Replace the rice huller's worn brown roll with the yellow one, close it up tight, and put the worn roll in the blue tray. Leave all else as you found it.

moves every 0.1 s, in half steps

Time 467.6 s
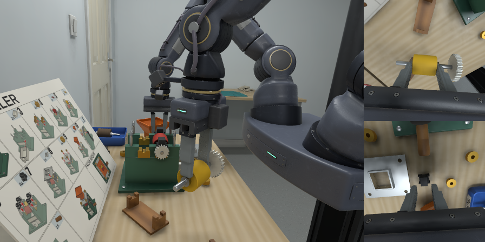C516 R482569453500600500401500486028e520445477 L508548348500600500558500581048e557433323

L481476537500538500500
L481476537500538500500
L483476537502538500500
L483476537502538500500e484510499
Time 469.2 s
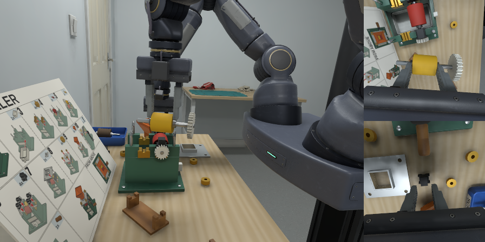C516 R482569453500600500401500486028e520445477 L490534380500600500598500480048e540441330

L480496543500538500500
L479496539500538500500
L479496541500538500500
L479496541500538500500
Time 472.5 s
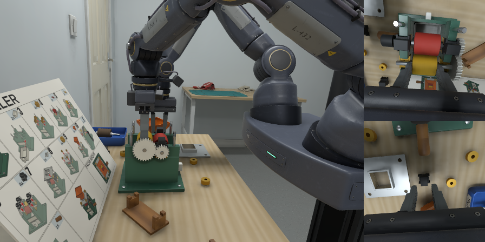C516 R482569453500600500401500486028e520445477 L477555404500600500515500401048e517466344

L502508498
L502508500
hold
hold
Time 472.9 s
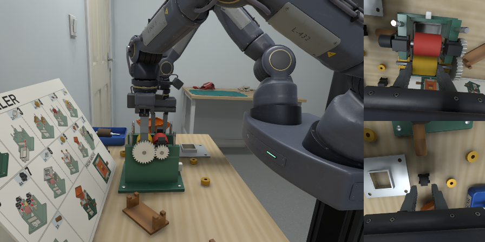C516 R482569453500600500401500486028e520445477 L477557404500600500515500401048e517467344

hold
L504500500500502500512
hold
hold
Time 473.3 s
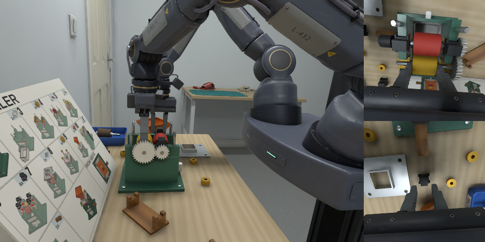C516 R482569453500600500401500486028e520445477 L477557404500600500514500401048e517467344

hold
hold
hold
R502500500 L500496498
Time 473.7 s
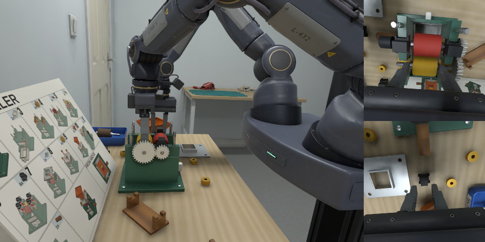C516 R482569453500600500401500486028e520445477 L477557404500600500514500401060e517467344

R502510500 L500484498
R504524500 L502466498500498500500
R504538498 L504448498500492500500
R502544498 L506438492500484500500
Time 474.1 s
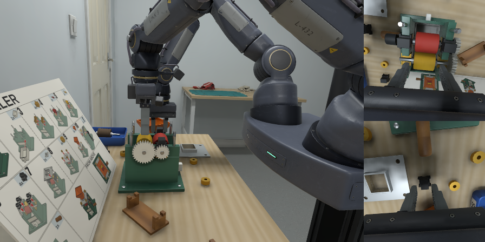C516 R483574454500600500401500486028e517448476 L477551404500600500516500401060e518464344

R502540498 L511446476500478500500
R504530498500500500471 L522460455500476500500
R502516498 L533468429500470500500
L543468410500466500500
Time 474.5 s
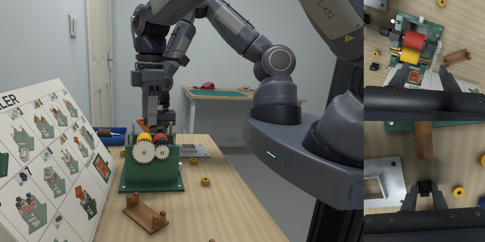C516 R483581453501600500401501486028e513453474 L482540393500600500537500407060e525455336

L549470402500464500500e561456426
L548470400500464500500
L547470402500464500500
L546468400500462500500
